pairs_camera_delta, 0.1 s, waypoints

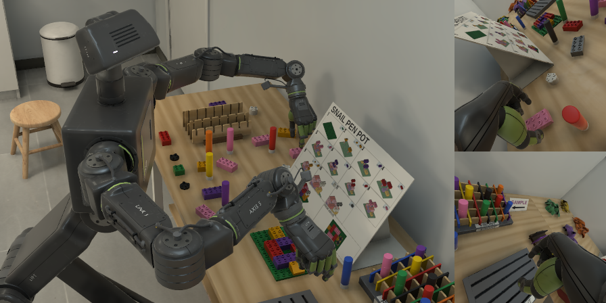R 191 261 1372, -1 84 54, 80 33 -50, 26, tips 15 18 124, 15 75 125, 6 44 74, -10 40 66, -21 39 60. L 230 -41 2063, -2 84 54, -32 -51 80, 34, tips 15 -13 124, 15 -81 126, 6 -43 74, -10 -40 66, -21 -39 60. Base. Camera 1143, 2 -84 -54

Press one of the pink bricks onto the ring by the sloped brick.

R: position x=+0 y=+1 z=+0 rotation rx=-0.2 ry=+0.2 rz=+0.0 grip=+1 thumb thumb_x=+0 thumb_y=-1 thumb_z=+1 index index_x=+0 index_y=+0 index_z=+0 middle middle_x=+0 middle_y=+0 middle_z=-1 ring ring_x=+0 ring_y=+1 ring_z=+0 little little_x=+0 little_y=+0 little_z=-2 | L: position x=+0 y=+0 z=+0 rotation rx=-0.2 ry=+0.7 rz=+0.2 thumb thumb_x=+0 thumb_y=+0 thumb_z=+0 index index_x=+0 index_y=+0 index_z=+0 middle middle_x=+0 middle_y=+0 middle_z=+0 ring ring_x=+0 ring_y=+0 ring_z=+0 little little_x=+0 little_y=+0 little_z=+0 | base forward=+0 left=+0 turn_left=+0.0
